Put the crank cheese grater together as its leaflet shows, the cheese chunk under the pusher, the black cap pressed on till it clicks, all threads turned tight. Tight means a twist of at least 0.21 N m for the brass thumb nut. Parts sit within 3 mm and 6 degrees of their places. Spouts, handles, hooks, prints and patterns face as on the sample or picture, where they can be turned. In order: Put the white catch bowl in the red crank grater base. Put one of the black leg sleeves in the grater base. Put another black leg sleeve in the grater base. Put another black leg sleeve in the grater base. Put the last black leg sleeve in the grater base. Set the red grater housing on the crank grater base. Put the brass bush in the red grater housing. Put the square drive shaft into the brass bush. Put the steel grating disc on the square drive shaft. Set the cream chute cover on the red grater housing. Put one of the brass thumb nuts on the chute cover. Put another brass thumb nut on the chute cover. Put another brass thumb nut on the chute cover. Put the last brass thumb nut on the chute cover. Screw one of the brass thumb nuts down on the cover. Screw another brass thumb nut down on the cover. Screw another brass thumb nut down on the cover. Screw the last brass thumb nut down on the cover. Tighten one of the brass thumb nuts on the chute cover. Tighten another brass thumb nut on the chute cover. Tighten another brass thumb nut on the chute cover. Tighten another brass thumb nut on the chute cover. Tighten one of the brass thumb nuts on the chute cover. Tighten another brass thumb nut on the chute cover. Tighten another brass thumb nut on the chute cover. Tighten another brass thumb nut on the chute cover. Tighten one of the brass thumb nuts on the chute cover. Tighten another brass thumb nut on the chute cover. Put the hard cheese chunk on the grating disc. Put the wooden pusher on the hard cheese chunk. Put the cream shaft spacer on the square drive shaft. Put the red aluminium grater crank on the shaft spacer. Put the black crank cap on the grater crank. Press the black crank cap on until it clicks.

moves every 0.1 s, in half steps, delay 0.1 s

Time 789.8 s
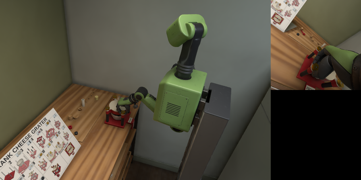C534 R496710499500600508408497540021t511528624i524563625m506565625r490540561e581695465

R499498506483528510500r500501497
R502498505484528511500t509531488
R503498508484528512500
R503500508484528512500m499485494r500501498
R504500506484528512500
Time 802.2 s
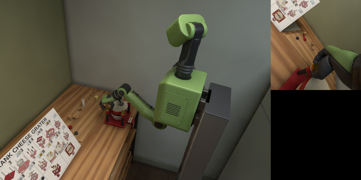C534 R469710506499597526400497509025t515525624i523565625m506566625r490540566e554694468

R500500500i500496500m500501500
Ri500496500m500501500
Rt500506499i500498499m500497499
Rt501516497i499494498m500492498r500500497
hold
Rt501516496i499492498m500492497r500500497
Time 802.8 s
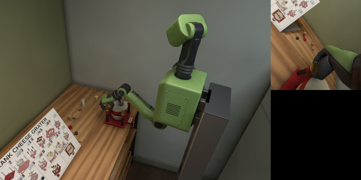C534 R469710506499597526400497509022t515527624i524563625m506564625r490540565e554694468

Rt501518495i499490497m500490496r500500497
Rt501519494m499489496r500500497
Rr500500497
R500500500498502499500t501522492i498489496m499488495r500500497
R500500500491510500500
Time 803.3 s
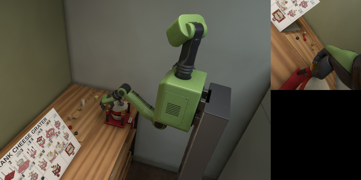C534 R469710506499597525400497509020t516528624i524562625m506564625r490540560e554694468

R499498502484520502500t502525491i497486495m500485494r500501497
R500498504481526505500
R500498504481528505500
R500498504482528505500t504529489i498486495m499484493r500501499
R502498505482528507500t505530489m499483493
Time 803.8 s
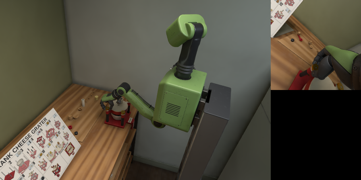C534 R469710506500600510405497531019t513528624i524560625m506564625r490541557e553694471

R502498505482530507500t506530489r500502499
R502498505482530507500t507530489
R504500506483528510500
R505500504484528511500t509531489i497489496
R505500504482528512500
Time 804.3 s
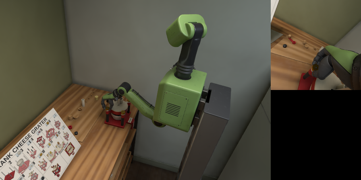C534 R469710506493600496415496553019t511528624i524559624m507564625r490543555e554694472

R504500506482530512500
R506500507484528512500t511530488m498481491
R507500505485526513500
R505500504490518509500
R505500504
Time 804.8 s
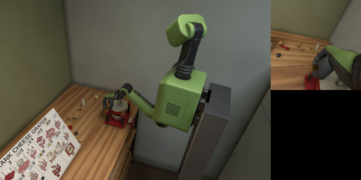C534 R469710506480597484431497572019t512528624i523559625m505565625r490543555e559695473

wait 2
Rt505516496i499494498m500490497
Rt499500500i501500500m500499500
Rt500499500i500502500m500501500
Rt500498500i499503500m500502500
Rt501497500i499503500m500503500
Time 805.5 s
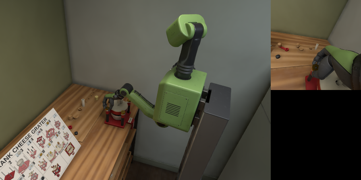C534 R469709507479597484431497573023t512526624i524562625m505567626r490543555e559695473

Rt501493500i500509500m500507500r500499502
Rt502492500i500513500m501508500r500499505
Rt502495500i500512499m501505499r500499505
Ri500505500r500499505
Rt501500500i500499500r500499505
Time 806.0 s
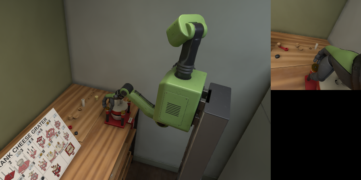C534 R469710507479597484432497573042t514518624i524576625m506575625r490542560e559695473

Ri500498500r500499504
Ri500499500r500499503
hold
hold
R498500499507488494500t500503500m500499500
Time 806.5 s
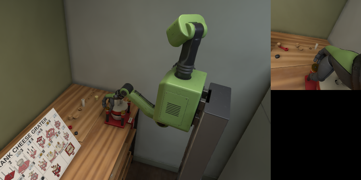C534 R469710507479597484432497573042t515518624i524575625m506575625r490540566e559695473

R497500497514478489500t501510499i500496500m500496499r500500499
R497500497516474488500t500503500i500499500m500499500r500500501
R497500497516474488500t501511498i499494499m500495499r500500499
R497500497516472488500t500496501i500500501m500500501r500500501
R499498497516472489500i500501501
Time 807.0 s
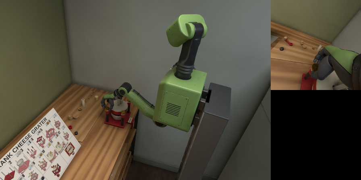C534 R469710507493600495416497555029t516526624i523571625m506571624r490540565e555694473

R499500497517472490500t499493501
R500500496517472492500t499497500
R498500495517472492500t500499500
R500500496518472493500
R500502496519472495500t500501500
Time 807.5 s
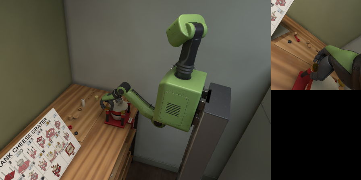C534 R469710506500599510405497531038t515520625i523573626m506572625r490540566e553694471

R500502496519474495500
R500500496519474495500
R502500496519476497500
R502500496512484499500
hold
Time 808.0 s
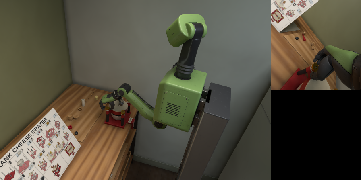C534 R469710506499597526400497509037t515521625i523573626m506572625r490540566e554694468

hold
hold
R499502502t500506500i500493500m500495500
hold
Rt500505500i500493500m500495500
Rt500505500i500493500m500495500
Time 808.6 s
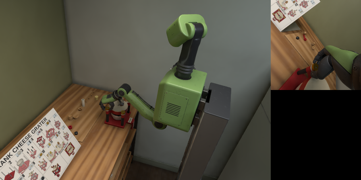C534 R469710506499597526400497509027t515526625i523567626m506568625r490540566e554694468

Rt500500499i500493500m500495500
R500500500497502501500t500502499i500496499m500499499
R499500502491512500500t501514496i499492497m500495497r500500498
R501498503484522502500t502526492i498488495m500490495r500500497
R501498503481526505500t504533488i497484494m500486494
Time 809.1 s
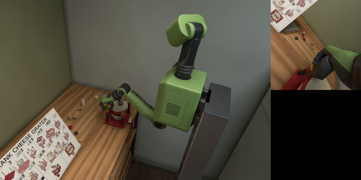C534 R469710506500598522401497515023t514527624i524563626m506565625r490540565e554694469

R498496504481528505500t505531488r500500497
R498496504481528505500i497483494r500500497
R498496504482528507500t508531488
R500496504483528508500t510531488r500500497
R500496504483528508500
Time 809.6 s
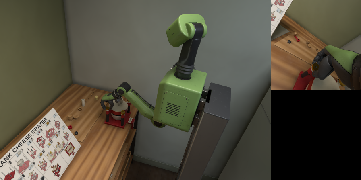C534 R469710506498600503409497542020t509528624i524562625m507565624r490540560e554694472

R500496504483528510500t513532488i497485495r500501497
R502498505483528510500
R504498506484528511500
R504498506484528512500t505530488i498487495m498485495r500501498
R506498507485528515500
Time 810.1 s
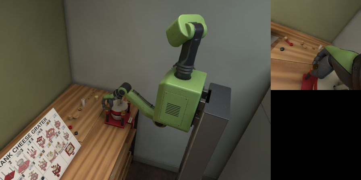C534 R469710506487599489423497564018t515529624i524560625m507566625r490542557e556694473

R506498507485526513500
R504500506490516509500
Rt508530488i497488495m499483493r500501500
R503498508500502500500
hold
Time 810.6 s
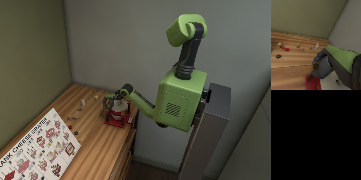C534 R469710506479596484431497573018t513529624i524559625m506566626r490543556e559695472

Rt507523492i498491497m500487495
Rt503508498i500497499m500495499
Rt500499500i500501500m500501500
R502500505t500498500i500502500m499502500
R503500503t500498500i499503500m499504500
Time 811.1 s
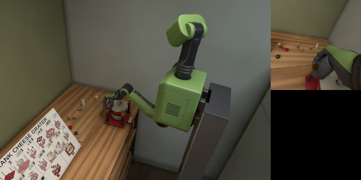C534 R469710507479596484432497573024t513526625i524561626m506568626r490543556e559695473

Rt500498500i500504500m500505500
Rt501492500i500514500m500509500r500498504
Ri500515499m501505500r500497506
Rt501495500i500509500r500497507
Rt501499500i500501500r500499506
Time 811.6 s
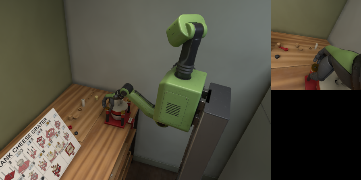C534 R469710507479597484432497573042t514519624i524576625m506576626r490541560e559695473

hold
hold
R498500499507490494500t500504500i500499500m500498499r500500501
R496500498514478489500t501508499i499497500m500495499r500500499
R497500497515474487500t500504499m500497499r500500501
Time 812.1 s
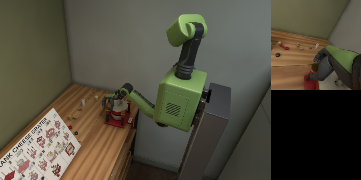C534 R469710507484598487426497567037t515522624i524574626m507573625r490540565e557694473

R497500497516474488500t500499500i500499500m500499500
R497498497516472488500
R497498497516472489500
R499500497517472490500m500501500
R500502496517472492500
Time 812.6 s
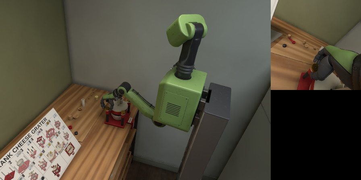C534 R469710507497600500411497546037t515521624i524573626m507572625r490540566e554694472

R500500496517472492500
R500500496518472493500
R500500496519472495500
R500502496519474495500
R500502496519474495500
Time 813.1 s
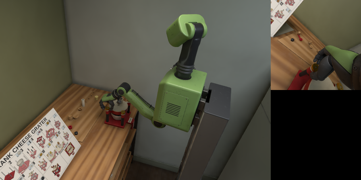C534 R469710507500599516403496524037t515521624i524573626m507573625r490540566e553694471

R502502496519476497500
R502500496512484499500
hold
hold
hold
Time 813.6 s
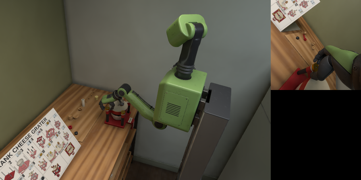C534 R469710506499597526400497509037t515521624i524573626m507573625r490540566e554694468

Rt500505500i500494500m500495500
hold
Ri500494500m500495500
Rt500504500i500494500m500495500
Rt500504500i500494500m500495500
Rt500499500i500496500m499500500
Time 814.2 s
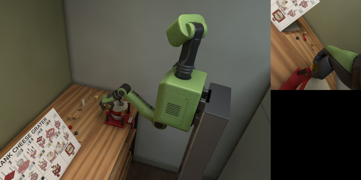C534 R469710506499597526400497509025t515526625i524565626m507566626r490540566e554694468

R500500500t501511497i499494498m499496498r500500499
Rt502523493i498489496m499490496r500500497
Rt502524492m500490496
Rt502521494r500500497
Rt502521493i498488496r500500497
Rt503522493m500490497r500500497
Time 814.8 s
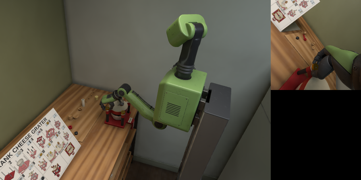C534 R469710506499597526400497509022t515528624i524564625m506565625r490540562e554694468

Rr500500497
hold
R500498500496506500500t503524492i498488496m500490496r500501497
R499498502488516501500i498487496
R498498504481524503500t503525492m500489496r500501498
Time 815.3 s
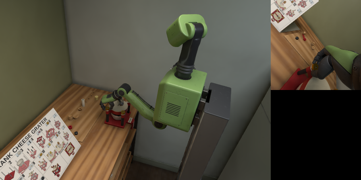C534 R469710506500597523401497512021t514528624i524563625m506565625r490541558e554694468

R498498504481528505500t504527490i497486495m499488495r500501499
R498498504481528505500t506530489i497485495m499487495r500501499
R500498504482528505500t507531488m499487494r500501499
R500496504482528507500t509531488r500501499
R500496504483528508500
